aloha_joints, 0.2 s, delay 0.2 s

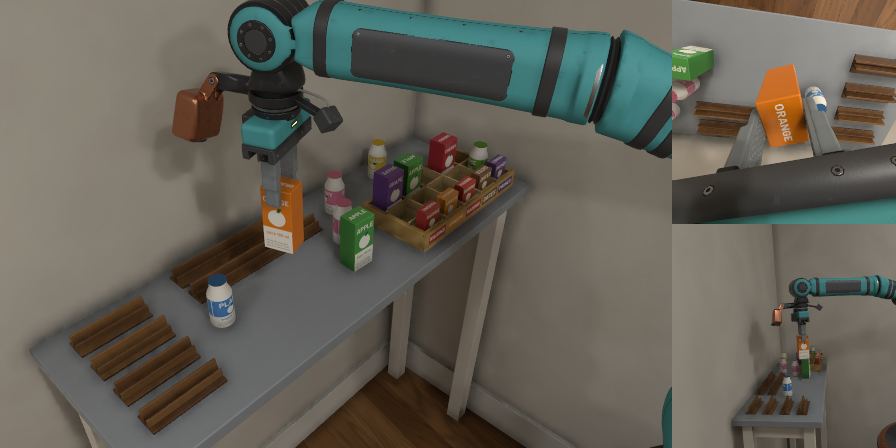R joints -41 5 83 0 92 3, 552 425 244, 0 0 -100, -61 79 0, 37. Camera -96 701 685, 71 -40 -58, -49 -87 0
[-0.714, 0.091, 1.447, 0.000, 1.598, 0.054, 0.34]

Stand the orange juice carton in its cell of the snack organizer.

[-0.540, 0.054, 1.488, -0.001, 1.594, -0.420, 0.31]
